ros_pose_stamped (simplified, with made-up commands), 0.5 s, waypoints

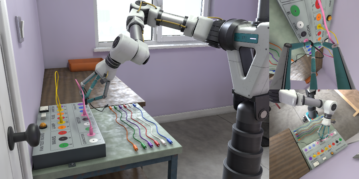R 657 -246 158, 46 -46 -76, 53 -54 65, 10, tips 0 -20 199, 7 0 196, -7 0 196. Base. Camera 767 720 474, -31 -91 -29, -95 32 -1
pose: {position: {x: 0.6572, y: -0.2458, z: 0.1583}, orientation: {x: 0.868, y: 0.354, z: 0.136, w: 0.321}}
gripper: {position: 0.0098}
thumb: {thumb_x: 0.0000, thumb_y: -0.0200, thumb_z: 0.1993}
index: {index_x: 0.0068, index_y: 0.0000, index_z: 0.1957}
middle: {middle_x: -0.0071, middle_y: -0.0001, middle_z: 0.1956}
base: {forward: 0.0000, left: 0.0000, turn_left: 0.000}

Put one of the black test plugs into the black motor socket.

pose: {position: {x: 0.6603, y: -0.2469, z: 0.1236}, orientation: {x: 0.866, y: 0.355, z: 0.138, w: 0.323}}
gripper: {position: 0.0126}
index: {index_x: -0.0090, index_y: -0.0012, index_z: 0.1898}
middle: {middle_x: 0.0084, middle_y: -0.0009, middle_z: 0.1900}
